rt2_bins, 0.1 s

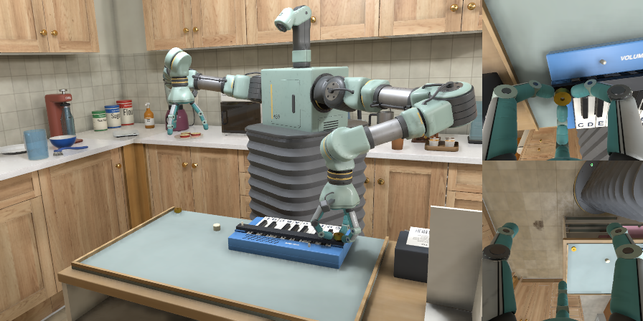R 374 -252 277, 0 0 -100, 0 100 0, 142, tips 0 -82 147, 71 41 147, -71 41 147. L 299 445 61, 0 0 -100, 79 -61 0, 29, tips 0 23 132, 19 -12 132, -19 -12 132. Base. Camera 1024 1130 505, -53 -82 -23, -83 55 -4

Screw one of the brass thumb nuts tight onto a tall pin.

0 128 128 128 128 128 128 0 128 128 128 128 128 128 128 128 128 128 128 128 128 128 170 201 128 128 128 128 128 128 128 128 128 128 128 128
